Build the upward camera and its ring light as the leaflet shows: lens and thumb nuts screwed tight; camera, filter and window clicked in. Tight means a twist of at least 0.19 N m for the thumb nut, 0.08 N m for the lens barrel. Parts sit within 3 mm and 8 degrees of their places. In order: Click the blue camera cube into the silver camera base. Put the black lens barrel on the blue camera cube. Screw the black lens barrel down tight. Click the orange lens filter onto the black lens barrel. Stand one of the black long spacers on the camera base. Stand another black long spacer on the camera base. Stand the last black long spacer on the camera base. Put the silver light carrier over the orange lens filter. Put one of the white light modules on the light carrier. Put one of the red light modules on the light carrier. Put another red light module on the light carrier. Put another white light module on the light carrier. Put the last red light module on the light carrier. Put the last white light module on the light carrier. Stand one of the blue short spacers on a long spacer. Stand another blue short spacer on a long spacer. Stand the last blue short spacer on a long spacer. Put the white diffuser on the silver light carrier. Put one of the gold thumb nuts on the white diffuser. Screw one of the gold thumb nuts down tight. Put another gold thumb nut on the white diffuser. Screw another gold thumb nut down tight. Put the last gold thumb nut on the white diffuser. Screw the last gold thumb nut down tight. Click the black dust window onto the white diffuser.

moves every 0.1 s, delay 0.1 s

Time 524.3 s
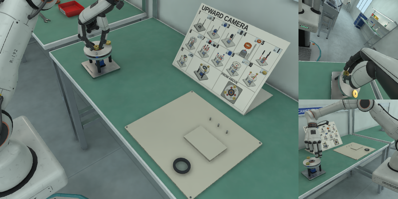C542 R443644489500600499400500496017t521547676i534586678m509585678r485560582l469559574e428556409

hold
R500498498501500500500
hold
R499499498
R499500497
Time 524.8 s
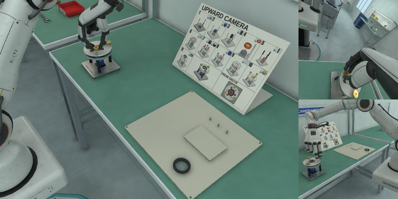C542 R442645489500600500400500496017t521547676i534586678m509585678r485560582l469559574e428555408

R499501496
R499504497
R500505498
R500504499
R500502499
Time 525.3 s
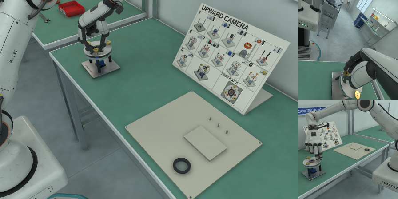C542 R442647489500600500400500496017t521547676i534586678m509585678r485560582l469559574e428555408

hold
hold
hold
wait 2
R501499497
hold
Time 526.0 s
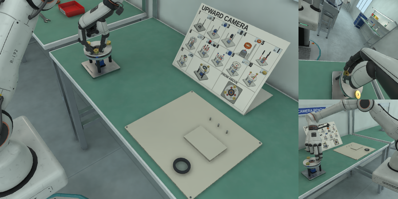C542 R442648488500600500400500496017t521547676i534586678m509585678r485560582l469559574e428555408

hold
hold
R499501499
R499503499500503500500
R500502499501519500500
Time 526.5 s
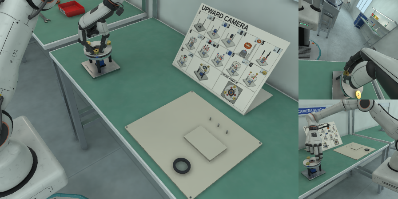C542 R442649489500600500400500498017t521547676i533586678m509585678r485560582l469559574e428555408

R501498497501537500500
R501498496501546500500
R501498496502548500500
R500498496502548500500
R500498496502548499500
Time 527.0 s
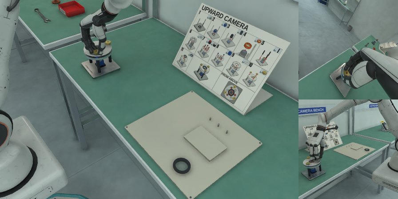C542 R442649488499600499430500571017t521548676i534586678m509586678r485560582l469559574e422539390

R500498497502545499500
R499497497502540499500
R499497498502534499500t502504499m500496498
R499498498501529498500
R499498498501524498500
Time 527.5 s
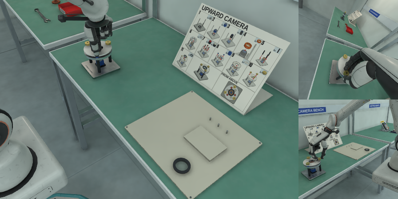C542 R442649488499600500494500600017t521548676i534586678m509586678r485560582l469559574e411531377

R499497498501520499500
R500497498500516499500
R500498498500514499500
R500498498500513499500
R500498498500512499500
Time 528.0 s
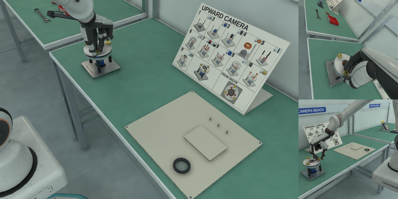C542 R442649487499600500526500597017t522548676i534586678m509586678r485560582l469559574e407530374

R500498498500511499500
R500498498500510499500
R500498498500511499500
R500498498500512500500
R500498498500514500500
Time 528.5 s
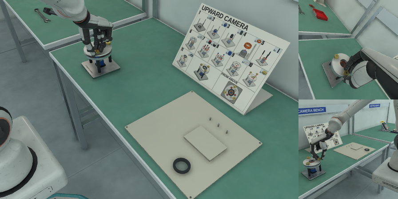C542 R442649487499600501546500589017t522548676i534587678m509586678r485560582l469559574e405529373

R501497498500516499500
R500497498499519499500
R500497499499524499500i499495499
R499498499500532499500t500504499
R498499498500541499500
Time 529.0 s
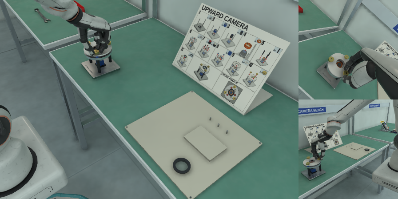C542 R442649487499600501579500561017t522548676i534587679m509585677r485560582l469559574e403530377

R497499498499545500500
R497500499499547500500
R498501499499548500500
R498501500498549500500
R498501500498549501500
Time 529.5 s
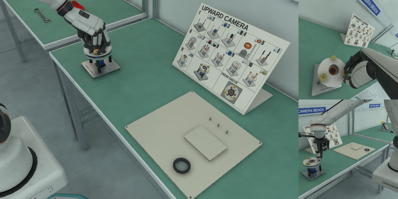C542 R441648488501600502597500475016t521548676i534586679m509584677r485560582l469559574e401540397

R499502500498550501500
R500502500499552502500
R500502500499553502500
R501502499499555502500
R501502498500556502500
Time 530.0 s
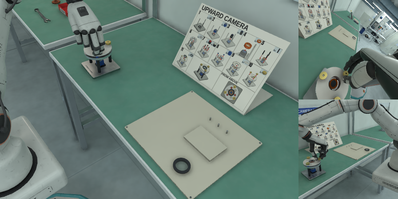C542 R442648488502600501532500405016t521547676i534585678m509584677r485560582l469559574e408560419

R501502498500556503500
R502503497500553503500t503505499m500499500
R502503497500536502500
R501502497501513502500
R500501498501502502500
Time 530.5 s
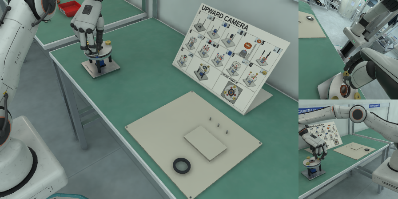C542 R442648488501600500458501409017t520545677i533584678m509584677r485560582l469559574e420570423

hold
hold
Ri500499500
R500501498500497501500t501502500m500499500
R500500498500479501500t500499500i500501500m500501500
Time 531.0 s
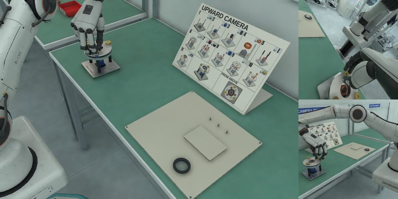C542 R442648488500600500460500409017t521545677i533584678m509584677r485560582l469559574e420570423

R499498499500459500500t500499500
R498496500500449500500t499499500i500502500m500502500
R497495500500443499500t499498500i500503500m500502500
R497496499500445499500t500496500i500504500m500504500
R496496498500446499500t500497500i500505500m500504500r500499502l500499502
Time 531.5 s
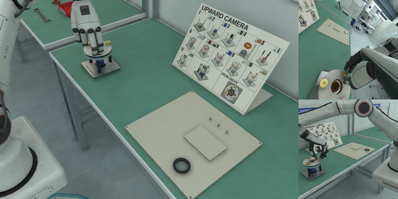C542 R442647488499600501549501413024t520542677i533588678m509588677r485560582l469559574e407556416

R498497498500448499500
R498498497500449499500t501501499m500502500r500498509l501497505
R498498497500449499500l501498505
R498498497500450499500t501500500m500501501l501498504
R499498497500450499500r500500503l501500502
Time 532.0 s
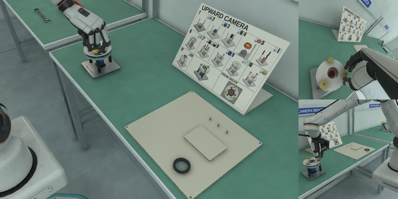C542 R442647488500600500600500493028t521541676i533591678m509592678r486557591l469555581e401537394

R500498497501452500500r500500503l501500503
R500498497501453500500
R501498497501457500500l500500502
R501498498501462501500
R502498498501469501500
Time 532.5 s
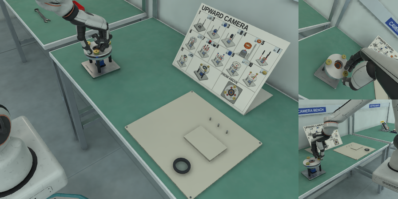C542 R442647487500600499573501569029t521541677i533591678m509592678r486557594l469555584e403530376

R502499498502475500500
R501499498502480500500
R501499498501484501500
R501499499501487501500
R501499499501488500500
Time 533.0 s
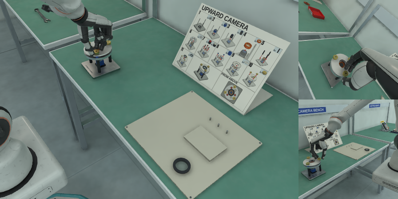C542 R442647487500600500543500590029t521541677i533591678m509592678r486557594l469555584e405529372

R500499498501488500500
R500499498501489501500
R501499499500489501500
R501499499500488500500
R500499499500487500500
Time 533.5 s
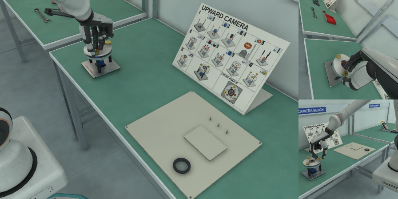C542 R442647487501600500521500598029t521541677i533591678m509592678r486557594l469555584e407529373

R500499499500486501500
R500499500501483501500
R501498499501479501500
R501499498500476501500
R501500499500471501500
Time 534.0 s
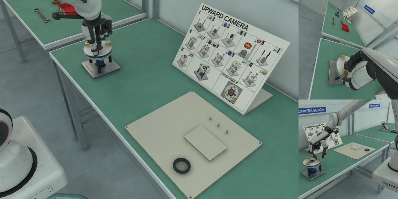C542 R442647487501600501485500599029t521541677i533591678m509592678r486557594l469555584e411531377

R501500499500465501500
R502500499500460501500
R502500498499456501500
R501500499499453501500
R501501499499452501500
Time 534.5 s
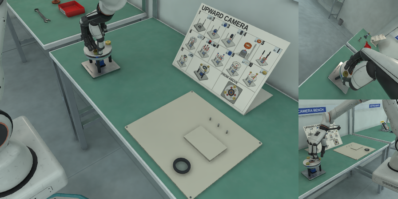C542 R442647488501600502419500559029t521541677i533591678m509592678r486557594l469555584e423540391

R501503499498452501500
R500505499497454500500
R500505499497462500500
R500503499497480500500
hold
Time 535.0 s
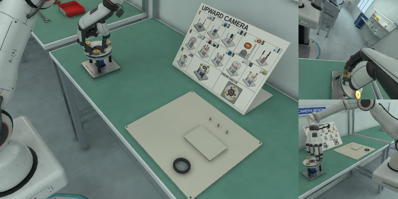C542 R442648489500600502400500490029t521541677i533591678m509592678r486557594l469555584e428556408

hold
hold
R500499498
hold
hold
R500499498
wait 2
R499499499
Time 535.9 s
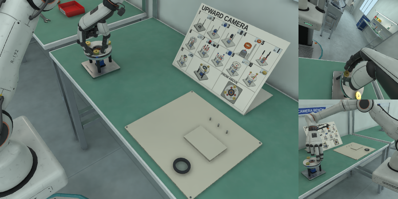C542 R442649488500600500400500490029t521541677i533591678m509592678r486557594l469555584e428556409

R498499499
hold
R500499499
hold
R500499499
hold
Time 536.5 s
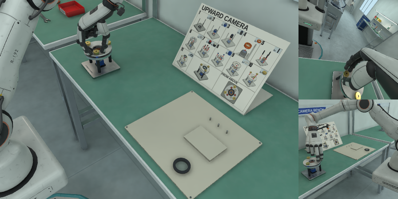C542 R442649488500600500400500490029t521541677i533591678m509592678r486557594l469555584e428556409

hold
hold
R500499499
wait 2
Rt500503500i500498500m500496500
Rt500505500i500495500m500494500
Rt500505500m500494500
Rt500505500i500495500m500494500
R499499499t500500499i500495500m500494500
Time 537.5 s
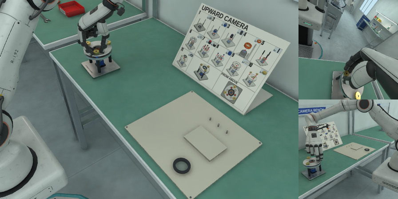C542 R442649488500600500400500490019t521545677i533586678m509585679r486557594l469555584e428556409

Ri500495500m500499499
Rt500507498i500499499m500498498r500500499
Rt501513498i499498499m500496498r500500496l501501497
Rl501501496
Rt500510498i499497499r500500496
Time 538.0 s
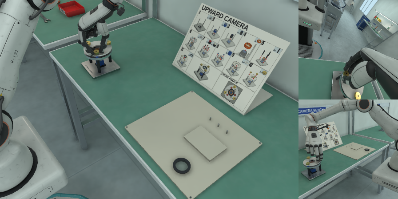C542 R442649489500600500400500490017t522546677i533585678m509584678r486557590l470556581e428556409

R499499498500503500500t500510497i499496498m499495498r500500496l501501496
R500499498500519500500t501511497i499495498r500501496
R500498498500537500500t501513496m499494497r500501496l501501497
R500498498501546500500i499495498r500501496l500501497
R500498497502548500500r500501496l500501497
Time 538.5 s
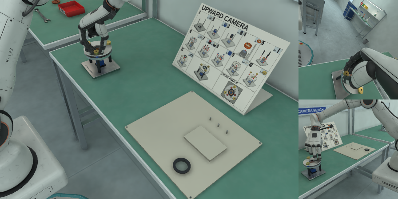C542 R442649488500600499407501536016t521547676i533584678m508583678r486558584l470558576e426547400

R499497497502549500500r500501496l500501497
R499498497502549500500l500501497
R499497498502546499500r499502498
R498497498502542499500
R498497499502535499500
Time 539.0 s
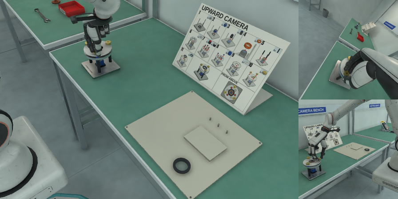C542 R442649488499600499469501595016t520547676i533584677m508584678r486560580l469559572e415533381

R498497499502530499500
R498497499501525498500
R498497499501521498500
R499497499501517499500
R499497499500515499500
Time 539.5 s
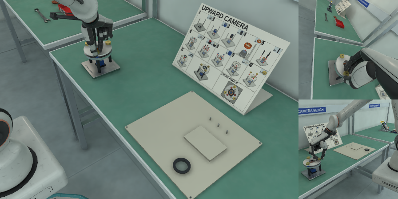C542 R442649488499600500515500599016t520547676i533585677m508584678r486560580l469559572e408530375

R499497499500513499500t504512497i499494499r500501499
R499497499501512499500
R499497499500511499500
R499498499500511500500
R499498499500511500500
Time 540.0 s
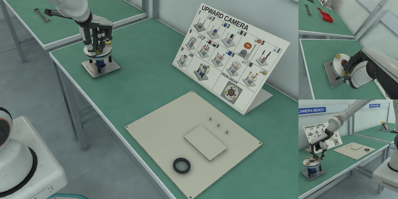C542 R442649488499600500537500593016t521547676i533585678m508584678r486561579l469559572e406530374

R499497499500512499500
R499497499500514499500
R499497499500516499500
R499497500500520499500
R499497500500524500500
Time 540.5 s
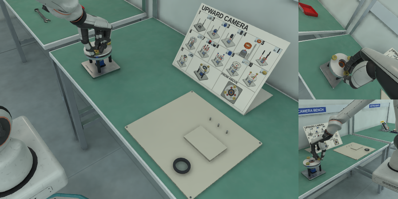C542 R442649488499600500563500578016t521548676i533585678m508584678r486561579l469559572e404530375

R498497499500532500500
R497497499499541499500
R497498500499546499500
R497499500499548499500t502510497i499491497m500492497
R497499500499548499500
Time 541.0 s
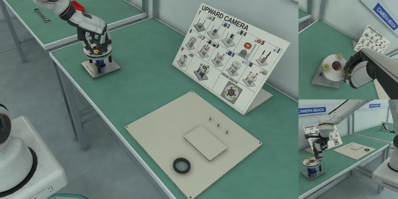C542 R441649488499600501599501513015t522549676i534586679m508585678r486561579l469559572e401535388

R498499501499549500500
R498499501499550500500
R499499501499551500500
R499499501499551501500
R500500500499552502500
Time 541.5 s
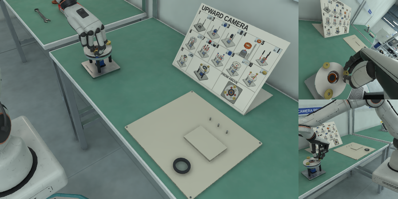C542 R441649488501600501567500426015t522549676i535586678m508584678r486561579l469559572e404552412

R501500499500553501500
R501501499500555501500
R501501498500557502500
R501502498500555502500
R500501498500536501500t500512497m500495498
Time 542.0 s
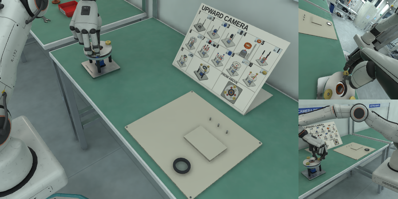C542 R442649489501600500469500405015t522547676i534584678m508583678r486561579l469559572e418570424

R500501498501513501500
hold
hold
R499501499500500501500
Rt501509498i499496499m500497499
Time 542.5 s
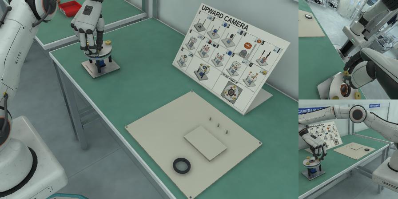C542 R442649489500600500458501409015t521547676i534584678m508583678r486561579l469559572e420571424

Rt500502500i500499500m500499500
R500500498500496500500t500499500i500501500m500501500
R499498498500477500500t500499500i500501500m500501500
R499496499500458500500t500499500i500502500m500502500
R498494500500448499500t500498500i500502500m500502500
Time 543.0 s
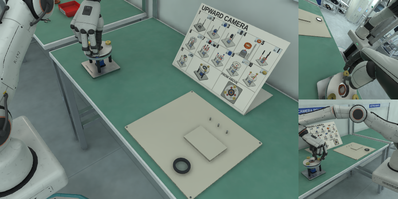C542 R441649489499600501490501400019t521545677i535587678m508584678r486561579l469559572e415568423

R498494500500444499500t500496500i500505500m500507500r500499502l500499502
R498495499500446499500t500497500i499505500r500499505l500498505
R498496499500447498500r500499504
R499497498500448498500i499501500r500498508l501498507
R498497498500448499500r500499506l501500505
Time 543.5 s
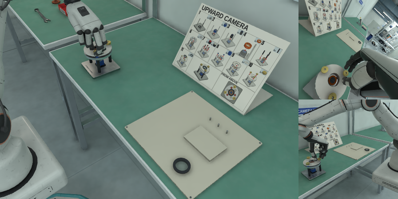C542 R441648489499600500580501441029t521541677i534592678m508591678r486559586l469556578e403548408

R499497497501449499500r500501505l500500504
R499497497501449499500r500500503l501500502
R500497497501451499500l501500502
R501497498501453499500r500499502l501500502
R501497498502455500500r500499502l500499502
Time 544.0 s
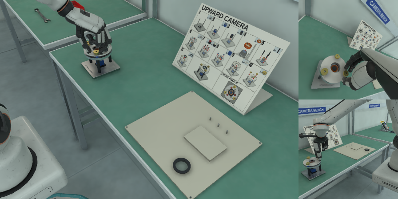C542 R441648488500600499595501531029t521541677i533592678m508591678r486558592l470556583e401533385

R502497498502458500500
R502497498502463500500
R501498499501470500500
R501498499501476500500l501500500
R501498499502480501500
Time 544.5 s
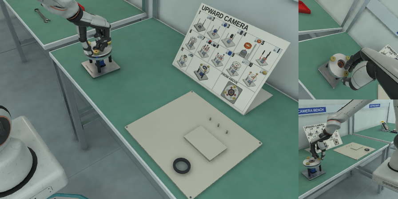C542 R441648488501600499557501582029t521541677i533592678m508591678r486557594l470555585e404529374

R501498498502484501500
R501499498501487500500
R501499499501489500500
R501499499501489501500
R501499499500489501500
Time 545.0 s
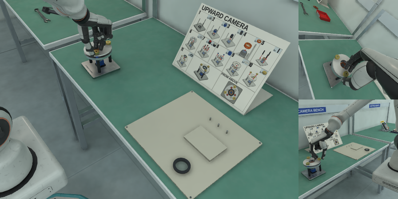C542 R441648488500600500534500594029t521541677i533592678m508591678r486557594l470555585e406529373

R500498499500489501500
R500499499500488501500
R500499499501487500500
R501499499501485500500
R501498499500482501500
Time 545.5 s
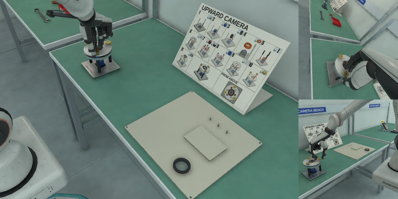C542 R441648488501600500509500600029t521541677i533592678m508591678r486557594l470555585e408530374

R501498499500479501500
R501499499500476501500
R501500499500471501500
R501500498500465501500
R501500498500459501500
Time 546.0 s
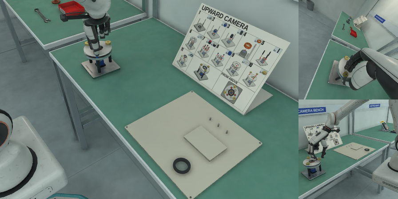C542 R441647488501600501458500591029t521541677i533592678m508591678r486557594l470555585e415534382

R501500499500455501500
R501501499499453501500
R502502499498453501500
R501503499498453501500
R500505498497453500500
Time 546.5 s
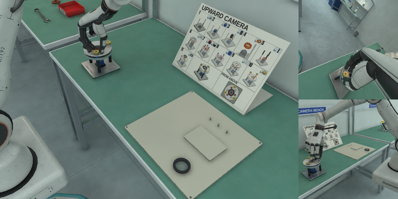C542 R442647489500600503403500524029t521541677i533592678m508591678r486557594l470555585e427548401

R500504498497463500500
R500502499497482500500
hold
R500500497498500500500
hold
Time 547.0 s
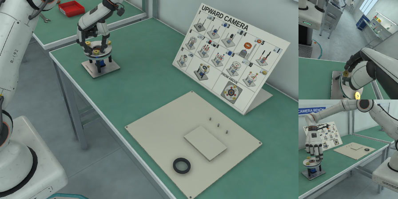C542 R441649489500600501400500491029t521541677i533592678m508591678r486557594l470555585e428556409

hold
hold
R501499499t500503500i500497500m501498500
R501499499500500499500t500506500i500494500m501495500
Rt500506500i500494500m500495500
R500499498500503500500t500506500i500494500m500495500
